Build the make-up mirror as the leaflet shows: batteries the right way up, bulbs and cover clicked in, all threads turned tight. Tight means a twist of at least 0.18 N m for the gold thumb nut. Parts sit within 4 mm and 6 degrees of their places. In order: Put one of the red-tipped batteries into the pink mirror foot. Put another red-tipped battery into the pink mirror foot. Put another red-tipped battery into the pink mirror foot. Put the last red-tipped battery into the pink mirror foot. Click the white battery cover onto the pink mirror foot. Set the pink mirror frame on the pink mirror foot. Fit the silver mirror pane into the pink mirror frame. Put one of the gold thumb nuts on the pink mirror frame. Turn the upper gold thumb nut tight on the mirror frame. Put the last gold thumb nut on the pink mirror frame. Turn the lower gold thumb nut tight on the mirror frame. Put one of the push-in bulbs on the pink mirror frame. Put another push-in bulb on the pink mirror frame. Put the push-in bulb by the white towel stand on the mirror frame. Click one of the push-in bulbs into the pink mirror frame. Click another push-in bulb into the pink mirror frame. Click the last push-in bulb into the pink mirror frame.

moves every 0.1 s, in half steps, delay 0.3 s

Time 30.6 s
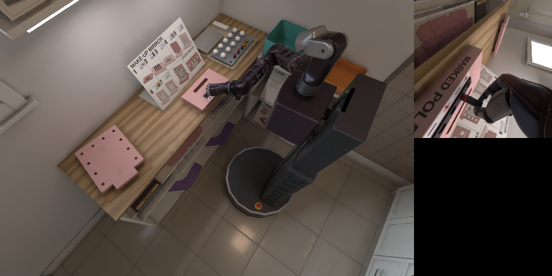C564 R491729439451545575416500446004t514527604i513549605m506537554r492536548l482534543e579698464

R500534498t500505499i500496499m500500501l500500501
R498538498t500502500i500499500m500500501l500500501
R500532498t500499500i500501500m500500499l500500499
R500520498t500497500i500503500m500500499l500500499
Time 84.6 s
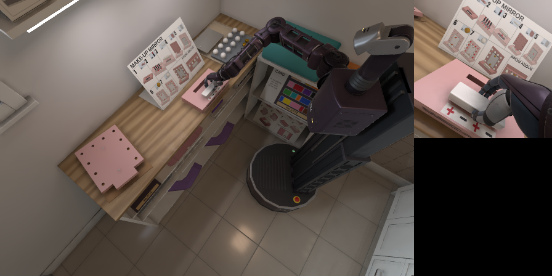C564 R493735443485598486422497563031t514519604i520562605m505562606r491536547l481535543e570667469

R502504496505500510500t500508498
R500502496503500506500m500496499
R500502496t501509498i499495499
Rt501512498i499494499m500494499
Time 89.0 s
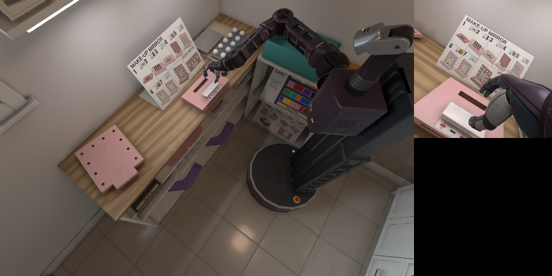C564 R493714443477597489422489562049t513508604i520570605m505570606r492534555l482533550e575659473

Rt500489501i496512501m499475483
Rt500484499i495516498m500470468
Rt500486498i495512497m501479466
hold
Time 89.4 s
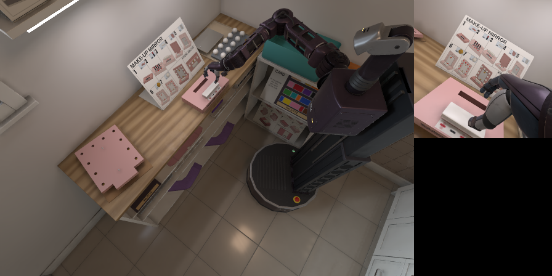C564 R493714443477597489422489562051t513503605i518577607m504557599r492534555l482533550e575659473

hold
Rm500500495
hold
hold
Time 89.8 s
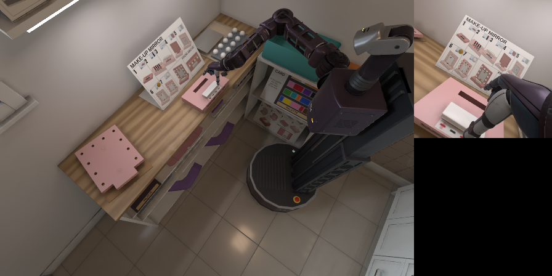C564 R493714443477597489422489562058t512490603i513586605m505536566r492534555l482533550e575659473

hold
hold
R500494498t500516501i499488500
R500492498
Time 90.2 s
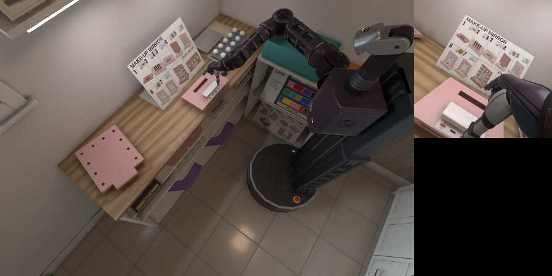C564 R493715443477597489422489562059t512490603i513586605m505537563r492534555l482533550e575659473

Rt500513501i500489500
R502496498i500497500
Rt501521498i502480498m500500498r500500498l501500499
Rt500508500i500493500m500500499r500500499l501500500
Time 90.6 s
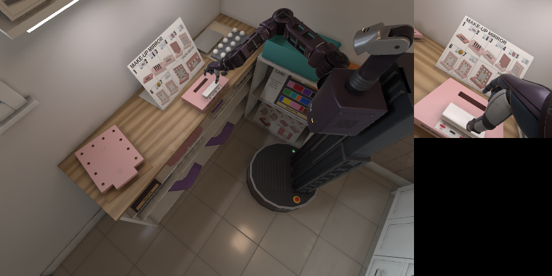C564 R493714443477597489422489562038t513505605i512574605m505537563r492534555l482533550e575659473

Rt502522496i502479496m500500498r500500498l500500498
Rt499491500i499509500m500500501r500500501l500499501 B505502501
B514507503
Ri499514501l500500501 B525512506
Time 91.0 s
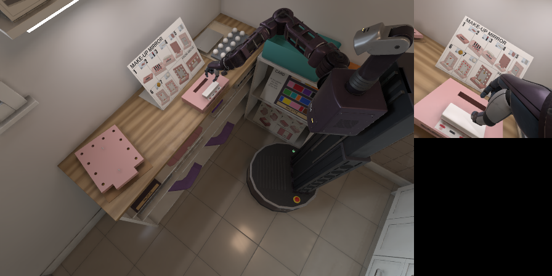C564 R493713443477597489422489562011t514523603i514556604m505537561r492534554l482533549e575659473

Rt500494500 B534517508
B542521510
B548524512
B553526513
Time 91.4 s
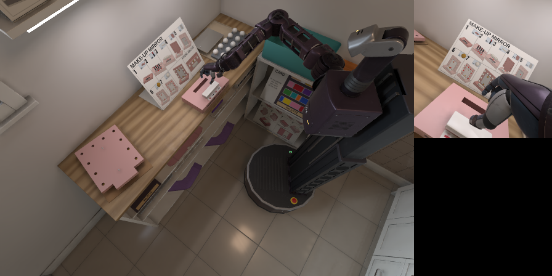C564 R482713437477597489421488560032t512509604i513570605m505537562r492534555l482533550e563659468

B558529513
B560530514
B559529514
B556528514
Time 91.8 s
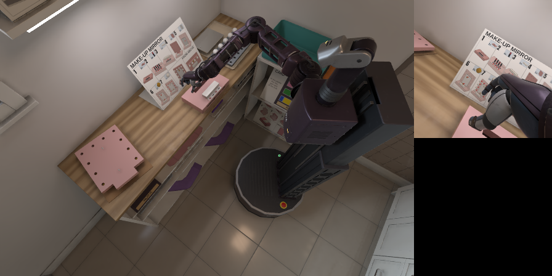C564 R456713423477597488419488557033t512508604i513570605m505537562r492534555l482533550e535659457

B554527513
B549524512
B543521510
B534517508
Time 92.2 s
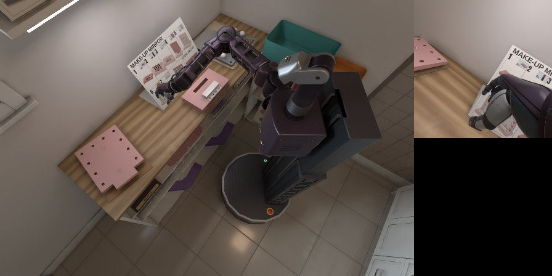C564 R427714406478597487417489554033t512508604i513570605m505537562r492534555l482533550e506659444

B525512506
B516508504
hold
hold
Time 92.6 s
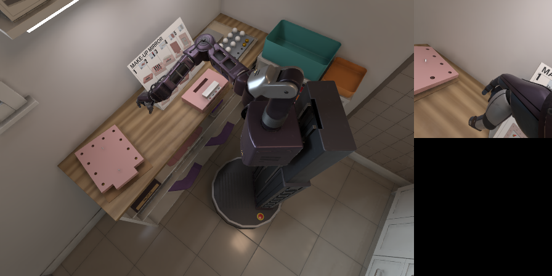C564 R409714395479597486415489552033t512508604i513570605m505537562r492534555l482533550e488659435

B500500500
B502501500
B504502501
B505502501
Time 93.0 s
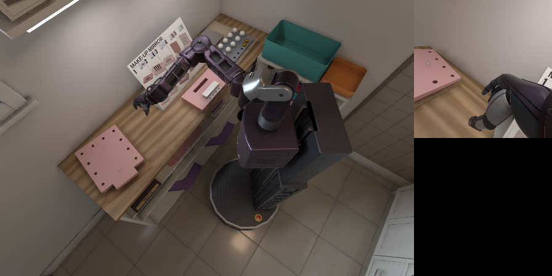C564 R408713394478597486415488552033t512508604i513570605m505537562r492534555l482533550e486659434

B505502501
B506503501
B507503502
B507503502
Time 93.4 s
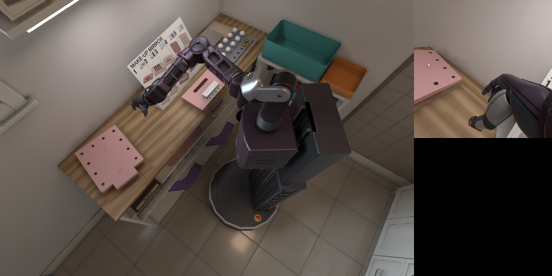C564 R405713392479597486415489551033t512508604i513570605m505537562r492534555l482533550e483659432

B507504502
B508504502
B509504502
B510505502
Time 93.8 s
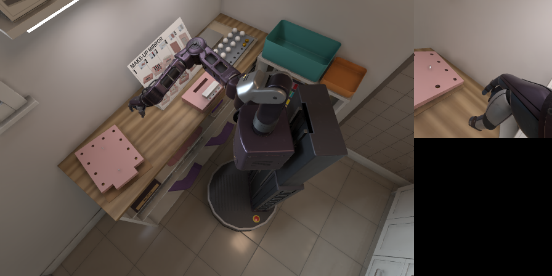C564 R402713390479597486415489551033t512508604i513570605m505537562r492534555l482533550e480659431

B510505502
B509504502
B509504502
B509505502
